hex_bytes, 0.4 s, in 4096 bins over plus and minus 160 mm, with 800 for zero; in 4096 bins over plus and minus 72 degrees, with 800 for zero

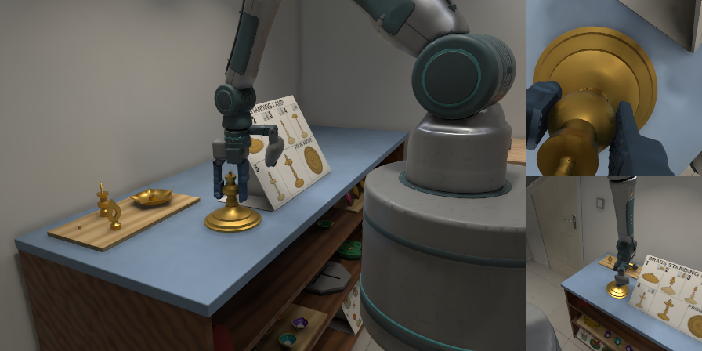R -70 369 1012, 0 100 1, 97 0 -24, 47. Base. Camera 439, -1 30 95, 100 3 0

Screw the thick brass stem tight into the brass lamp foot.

7257A3802800802D0A868800800800
